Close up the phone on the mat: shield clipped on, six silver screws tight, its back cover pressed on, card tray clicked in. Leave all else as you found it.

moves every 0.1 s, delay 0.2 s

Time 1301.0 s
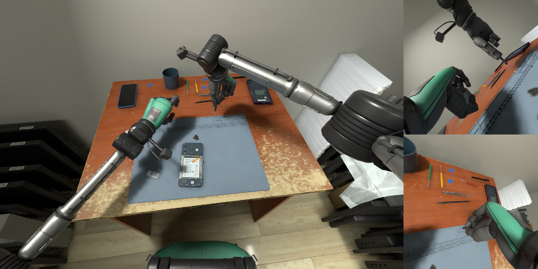C552 R514598364493599485550517585000t513538624i521551624m505552621r491533567l481534562e570549294 L478605358527564572461576448010t517471607i518435608m506457574r490460566l479460560e413591239 E500544

hold
R500497499e502495501
R499494497501498499500
R498494495501490499500
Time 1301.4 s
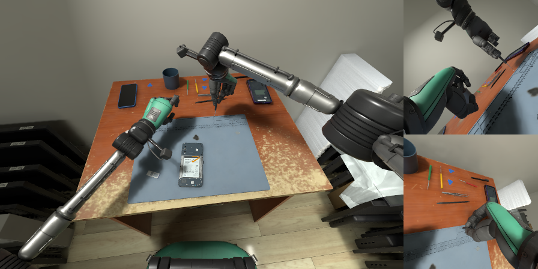C552 R515597364493599485550517585000t513538624i521551624m505552621r491533567l481534562e570548294 L478605358527564572461576448010t517471607i518435608m506457574r490460566l479460560e413591239 E500544

R496497492501479500500
R495499488500466501500
R493499484500456501500
R492499482500450501500e530499490
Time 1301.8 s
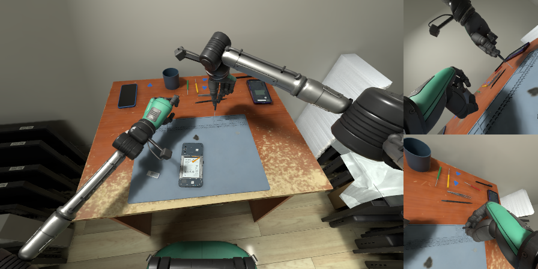C552 R513596361498599485526516595000t513538624i521551624m505552621r491533567l481534562e576548293 L478605358527564572461576448010t517471607i518435608m506457574r490460566l479460560e413591239 E500544

R492500481501449501500e526498490
R492499481501449501500e521499491
R493499480500449501500e515500493
R493500480500449501500e509501496
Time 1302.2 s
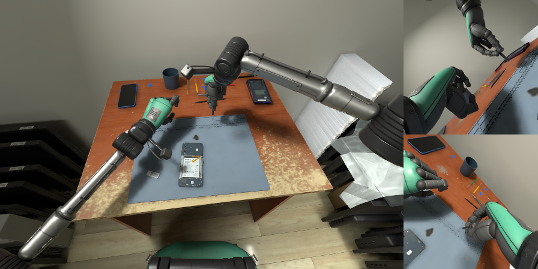C552 R510596353508599487459515590000t513538624i521551624m505552621r491533567l481534562e586548289 L478604358527564572461576448010t517471607i518435608m506457574r490460566l479460560e413591239 E500544

R494500482500449501500e504501498
R494499482500448501500
R494499482499448501500
R494499482499449501500
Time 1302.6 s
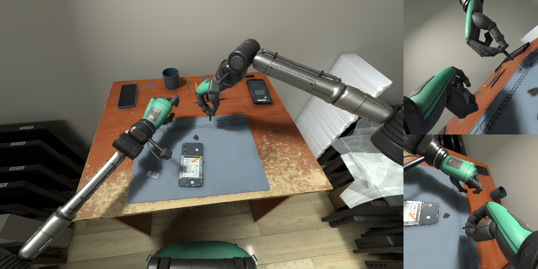C552 R508596346514599495410515541000t513538624i521551624m505552621r491533567l481534562e588548288 L478605358527564572461576448010t517471607i518435608m506457574r490460566l479460560e413591239 E500544

R494499482500449501500
R495500482500448501500
R495500483500448501500e475496510
R495499484500449501500e473493511
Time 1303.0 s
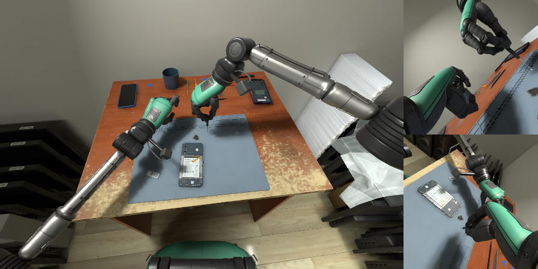C552 R506596339513599505405514472000t513538624i521551624m505552621r491533567l481534562e582549290 L478605358527564572461576448010t517471607i518435608m506457574r490460566l479460560e413591239 E500544

R495499485501449500500
R495500484501449500500
R495499485500450500500
R496500488500459500500e478490506
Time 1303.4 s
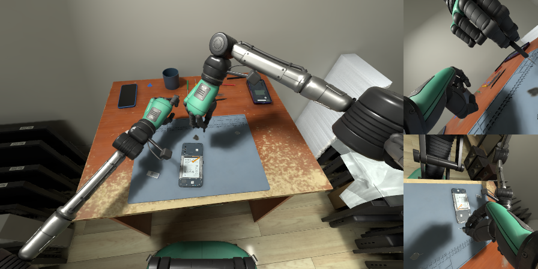C552 R504596333506599513446514417000t513538624i521551624m505552621r491533567l481534562e571547294 L478605358527564572461576448010t517471607i518435608m506457574r490460566l479460560e413591239 E500544

R497500492500470500500e486486506
R499501496e494489504
R500502498500497500500 L500500500
R500501500500504500500
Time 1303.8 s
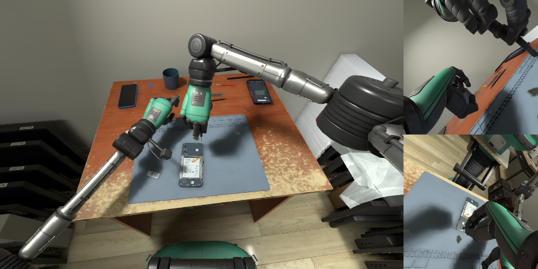C552 R502596330500599514487514402000t513538624i521551624m505552621r491533567l481534562e565543296 L478605358527564572461576448010t517471607i518435608m506457574r490460566l479460560e413591239 E500544

R500501499500506500500
R500501499500506500500
R500500499500505500500
R500500500
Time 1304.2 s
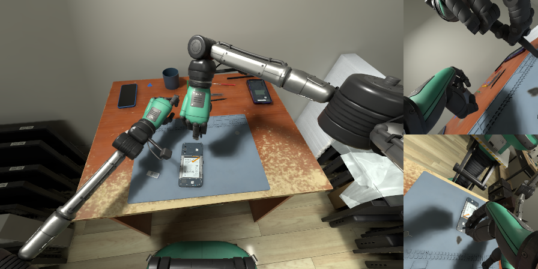C552 R502597329501599514481514403000t513538624i521551624m505552621r491533567l481534562e566543296 L478605358527564572461576448010t517471607i518435608m506457574r490460566l479460560e413591239 E500544

hold
hold
hold
hold
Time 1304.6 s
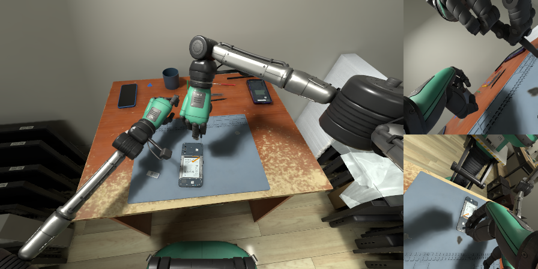C552 R502597329501599514478514403000t513538624i521551624m505552621r491533567l481534562e566544296 L478605358527564572461576448010t517471607i518435608m506457574r490460566l479460560e413591239 E500544

hold
hold
hold
hold
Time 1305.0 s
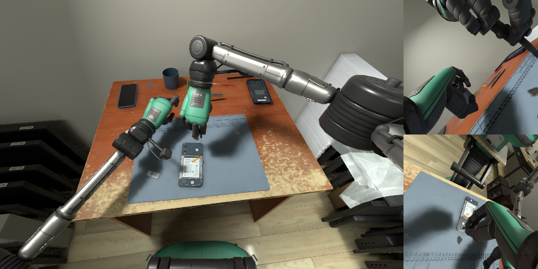C552 R502597329501599514478514403000t513538624i521551624m505552621r491533567l481534562e566544296 L478605358527564572461576448010t517471607i518435608m506457574r490460566l479460560e413591239 E500544

hold
hold
hold
hold
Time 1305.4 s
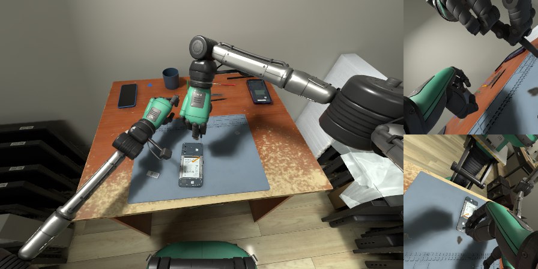C552 R502597329501599514478514403000t513538624i521551624m505552621r491533567l481534562e566544296 L478605358527564572461576448010t517471607i518435608m506457574r490460566l479460560e413591239 E500544

hold
hold
hold
hold
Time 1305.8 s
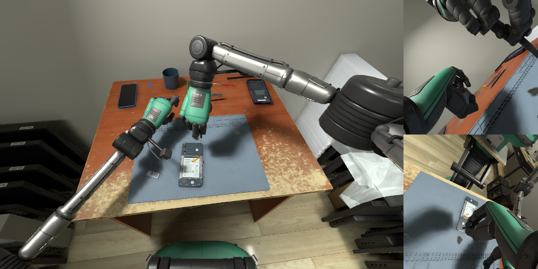C552 R502597329501599514478514403000t513538624i521551624m505552621r491533567l481534562e566544296 L478605358527564572461576448010t517471607i518435608m506457574r490460566l479460560e413591239 E500544

hold
hold
hold
hold
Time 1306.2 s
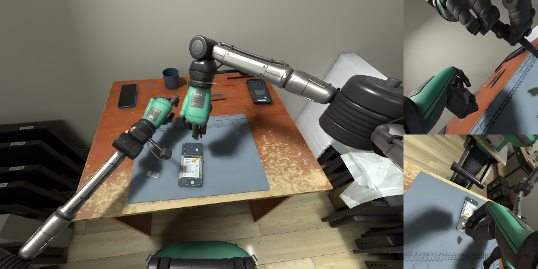C552 R502597329501599514478514403000t513538624i521551624m505552621r491533567l481534562e566544296 L478605358527564572461576448010t517471607i518435608m506457574r490460566l479460560e413591239 E500544

hold
hold
hold
hold
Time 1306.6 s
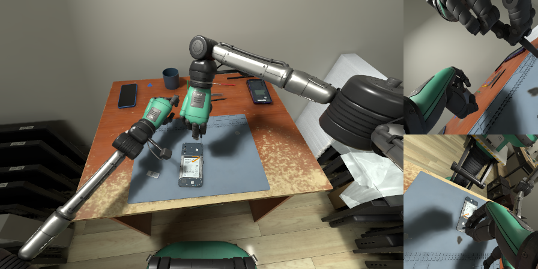C552 R502597329501599514478514403000t513538624i521551624m505552621r491533567l481534562e566544296 L478605358527564572461576448010t517471607i518435608m506457574r490460566l479460560e413591239 E500544

hold
hold
hold
hold
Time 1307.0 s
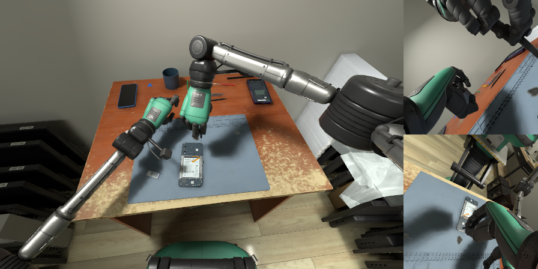C552 R502597329501599514478514403000t513538624i521551624m505552621r491533567l481534562e566544296 L478605358527564572461576448010t517471607i518435608m506457574r490460566l479460560e413591239 E500544

hold
hold
hold
hold
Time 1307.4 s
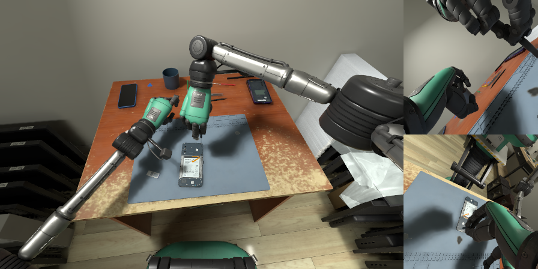C552 R502597329501599514478514403000t513538624i521551624m505552621r491533567l481534562e566544296 L478605358527564572461576448010t517471607i518435608m506457574r490460566l479460560e413591239 E500544

hold
hold
hold
hold
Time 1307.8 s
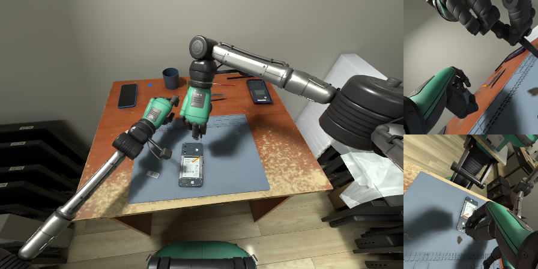C552 R502597329501599514478514403000t513538624i521551624m505552621r491533567l481534562e566544296 L478605358527564572461576448010t517471607i518435608m506457574r490460566l479460560e413591239 E500544

hold
hold
hold
hold
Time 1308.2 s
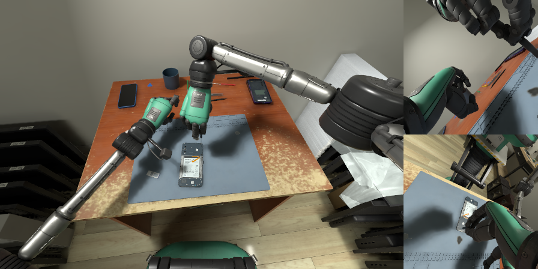C552 R502597329501599514478514403000t513538624i521551624m505552621r491533567l481534562e566544296 L478605358527564572461576448010t517471607i518435608m506457574r490460566l479460560e413591239 E500544

hold
hold
hold
hold
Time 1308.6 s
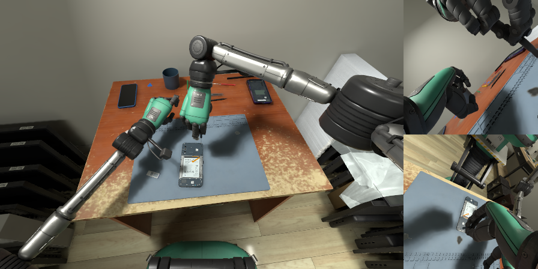C552 R502597329501599514478514403000t513538624i521551624m505552621r491533567l481534562e566544296 L478605358527564572461576448010t517471607i518435608m506457574r490460566l479460560e413591239 E500544

hold
hold
hold
hold
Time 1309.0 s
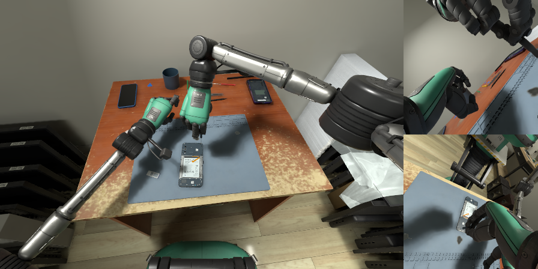C552 R502597329501599514478514403000t513538624i521551624m505552621r491533567l481534562e566544296 L478605358527564572461576448010t517471607i518435608m506457574r490460566l479460560e413591239 E500544

hold
hold
hold
hold
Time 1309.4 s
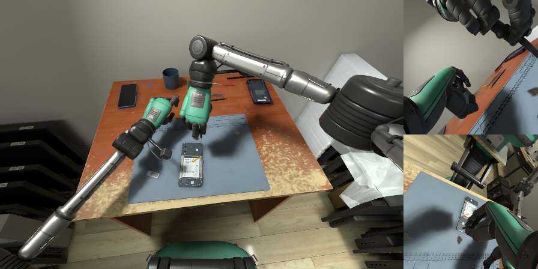C552 R502597329501599514478514403000t513538624i521551624m505552621r491533567l481534562e566544296 L478605358527564572461576448010t517471607i518435608m506457574r490460566l479460560e413591239 E500544

hold
hold
hold
hold
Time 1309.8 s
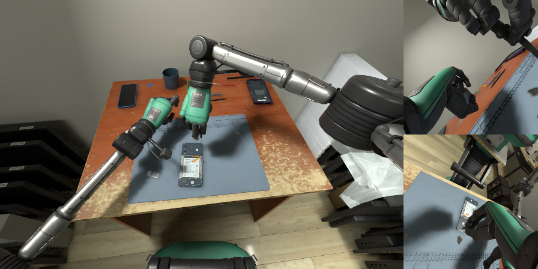C552 R502597329501599514478514403000t513538624i521551624m505552621r491533567l481534562e566544296 L478605358527564572461576448010t517471607i518435608m506457574r490460566l479460560e413591239 E500544

hold
hold
hold
hold
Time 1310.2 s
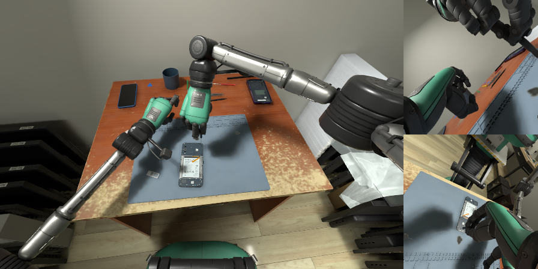C552 R502597329501599514478514403000t513538624i521551624m505552621r491533567l481534562e566544296 L478605358527564572461576448010t517471607i518435608m506457574r490460566l479460560e413591239 E500544

hold
hold
hold
hold
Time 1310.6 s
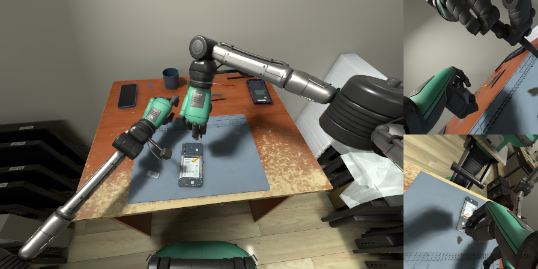C552 R502597329501599514478514403000t513538624i521551624m505552621r491533567l481534562e566544296 L478605358527564572461576448010t517471607i518435608m506457574r490460566l479460560e413591239 E500544

hold
hold
hold
hold
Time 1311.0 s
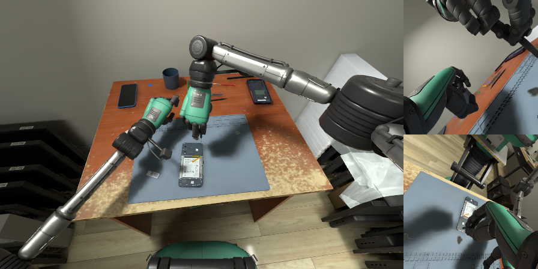C552 R502597329501599514478514403000t513538624i521551624m505552621r491533567l481534562e566544296 L478605358527564572461576448010t517471607i518435608m506457574r490460566l479460560e413591239 E500544

hold
hold
hold
hold
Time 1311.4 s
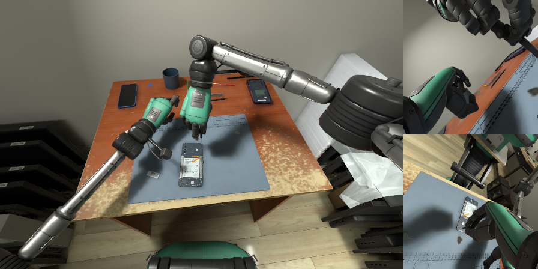C552 R502597329501599514478514403000t513538624i521551624m505552621r491533567l481534562e566544296 L478605358527564572461576448010t517471607i518435608m506457574r490460566l479460560e413591239 E500544

hold
hold
hold
hold
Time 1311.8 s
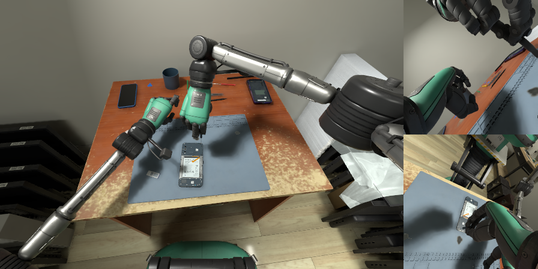C552 R502597329501599514478514403000t513538624i521551624m505552621r491533567l481534562e566544296 L478605358527564572461576448010t517471607i518435608m506457574r490460566l479460560e413591239 E500544

hold
hold
hold
hold
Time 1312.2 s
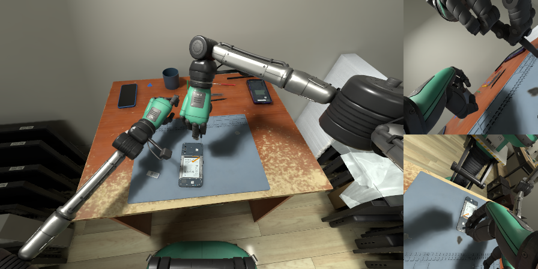C552 R502597329501599514478514403000t513538624i521551624m505552621r491533567l481534562e566544296 L478605358527564572461576448010t517471607i518435608m506457574r490460566l479460560e413591239 E500544

hold
hold
hold
hold
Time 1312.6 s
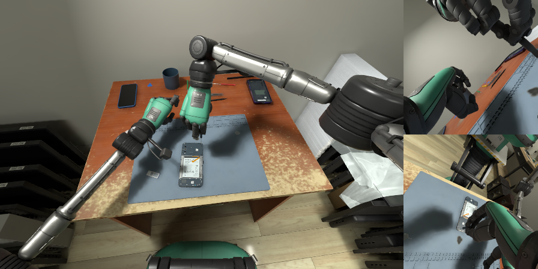C552 R502597329501599514478514403000t513538624i521551624m505552621r491533567l481534562e566544296 L478605358527564572461576448010t517471607i518435608m506457574r490460566l479460560e413591239 E500544

hold
hold
hold
hold
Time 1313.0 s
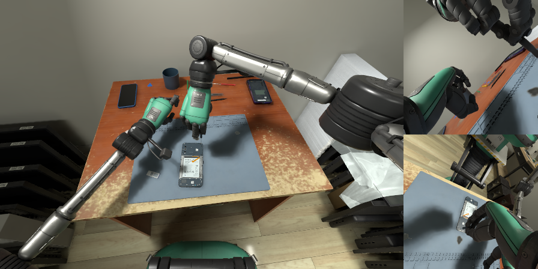C552 R502597329501599514478514403000t513538624i521551624m505552621r491533567l481534562e566544296 L478605358527564572461576448010t517471607i518435608m506457574r490460566l479460560e413591239 E500544

hold
hold
hold
hold
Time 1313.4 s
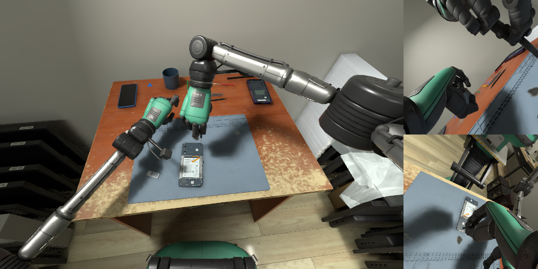C552 R502597329501599514478514403000t513538624i521551624m505552621r491533567l481534562e566544296 L478605358527564572461576448010t517471607i518435608m506457574r490460566l479460560e413591239 E500544

hold
hold
hold
hold
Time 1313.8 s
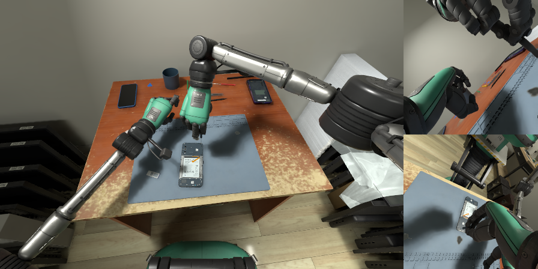C552 R502597329501599514478514403000t513538624i521551624m505552621r491533567l481534562e566544296 L478605358527564572461576448010t517471607i518435608m506457574r490460566l479460560e413591239 E500544

hold
hold
hold
hold
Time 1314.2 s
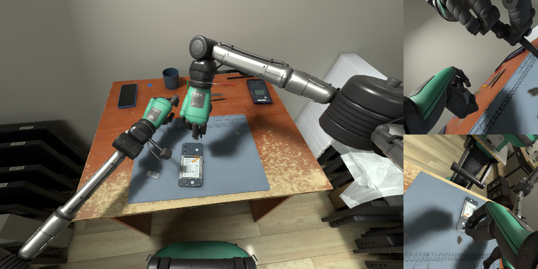C552 R502597329501599514478514403000t513538624i521551624m505552621r491533567l481534562e566544296 L478605358527564572461576448010t517471607i518435608m506457574r490460566l479460560e413591239 E500544

hold
hold
hold
hold
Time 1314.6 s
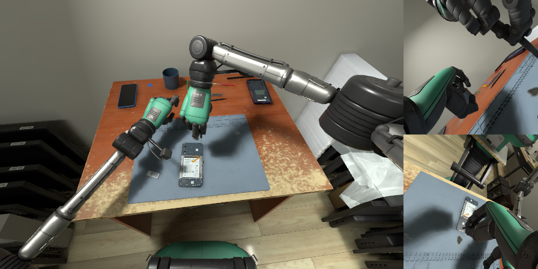C552 R502597329501599514478514403000t513538624i521551624m505552621r491533567l481534562e566544296 L478605358527564572461576448010t517471607i518435608m506457574r490460566l479460560e413591239 E500544

hold
hold
hold
hold
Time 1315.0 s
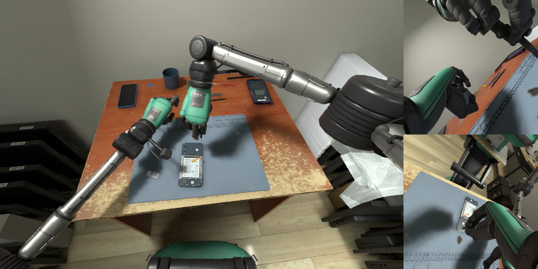C552 R502597329501599514478514403000t513538624i521551624m505552621r491533567l481534562e566544296 L478605358527564572461576448010t517471607i518435608m506457574r490460566l479460560e413591239 E500544

hold
hold
hold
hold
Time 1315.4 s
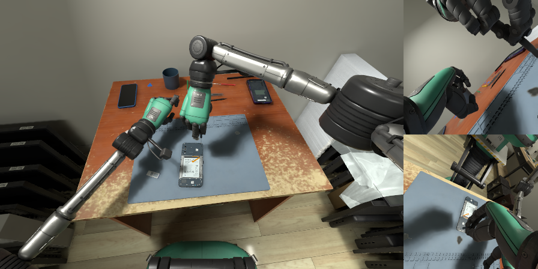C552 R502597329501599514478514403000t513538624i521551624m505552621r491533567l481534562e566544296 L478605358527564572461576448010t517471607i518435608m506457574r490460566l479460560e413591239 E500544

hold
hold
hold
hold
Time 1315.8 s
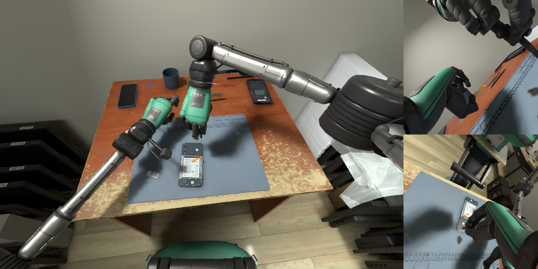C552 R502597329501599514478514403000t513538624i521551624m505552621r491533567l481534562e566544296 L478605358527564572461576448010t517471607i518435608m506457574r490460566l479460560e413591239 E500544

hold
hold
R499501500499501500500
R498502501499503501500
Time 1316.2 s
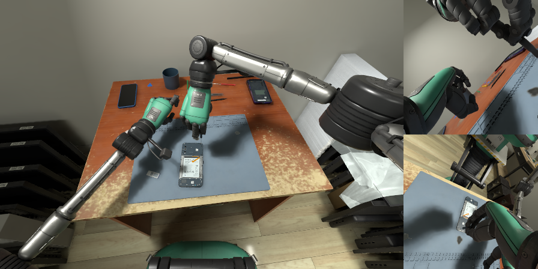C552 R502597329501599514478514403000t513538624i521551624m505552621r491533567l481534562e566544296 L478605358527564572461576448010t517471607i518435608m506457574r490460566l479460560e413591239 E500544

R498502500499504501500
R499501500500504500500
R500500500500503500500
hold
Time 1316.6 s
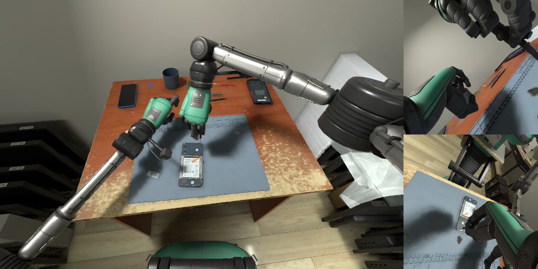C552 R502597330501599513474512404000t513538624i521551624m505552621r491533567l481534562e566544296 L478605358527564572461576448010t517471607i518435608m506457574r490460566l479460560e413591239 E500544

hold
hold
hold
hold
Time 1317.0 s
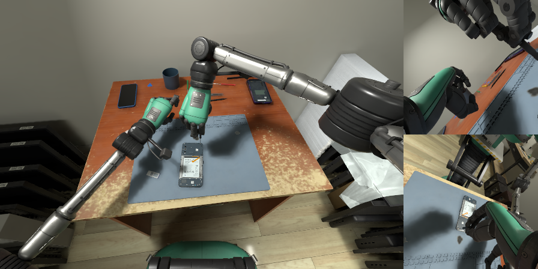C552 R502597330501599513472512405000t513538624i521551624m505552621r491533567l481534562e567545296 L478605358527564572461576448010t517471607i518435608m506457574r490460566l479460560e413591239 E500544

hold
hold
hold
hold
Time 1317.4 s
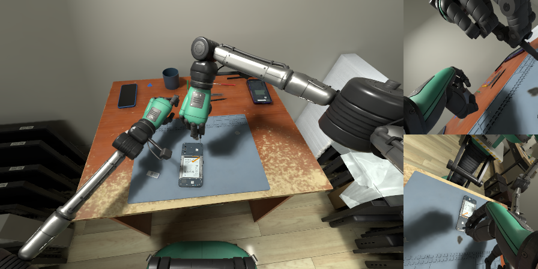C552 R502597330501599513472512405000t513538624i521551624m505552621r491533567l481534562e567545296 L478605358527564572461576448010t517471607i518435608m506457574r490460566l479460560e413591239 E500544

hold
hold
hold
hold
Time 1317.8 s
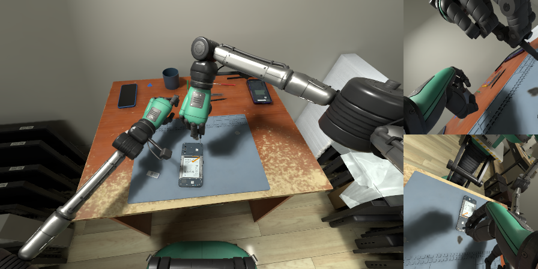C552 R502597330501599513472512405000t513538624i521551624m505552621r491533567l481534562e567545296 L478605358527564572461576448010t517471607i518435608m506457574r490460566l479460560e413591239 E500544

hold
hold
hold
hold
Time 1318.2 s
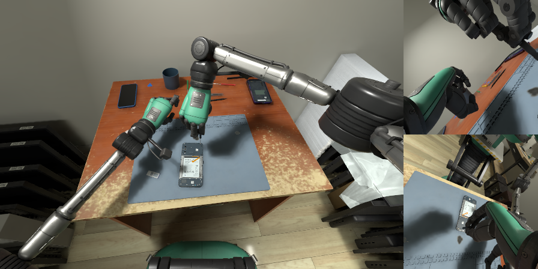C552 R502597330501599513472512405000t513538624i521551624m505552621r491533567l481534562e567545296 L478605358527564572461576448010t517471607i518435608m506457574r490460566l479460560e413591239 E500544

hold
hold
hold
hold
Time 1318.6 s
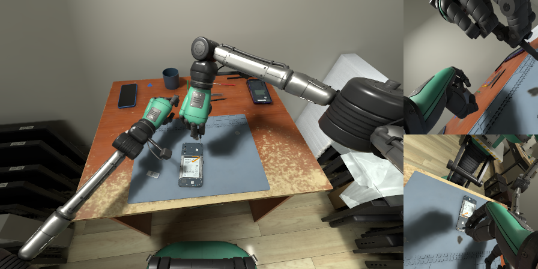C552 R502597330501599513472512405000t513538624i521551624m505552621r491533567l481534562e567545296 L478605358527564572461576448010t517471607i518435608m506457574r490460566l479460560e413591239 E500544

hold
hold
hold
hold
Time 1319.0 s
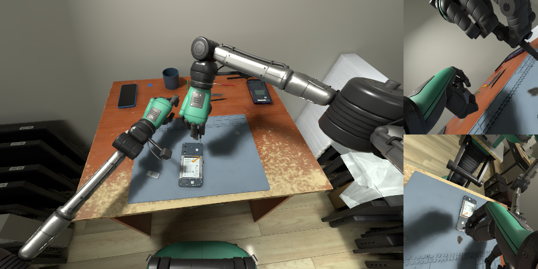C552 R502597330501599513472512405000t513538624i521551624m505552621r491533567l481534562e567545296 L478605358527564572461576448010t517471607i518435608m506457574r490460566l479460560e413591239 E500544

hold
hold
hold
hold
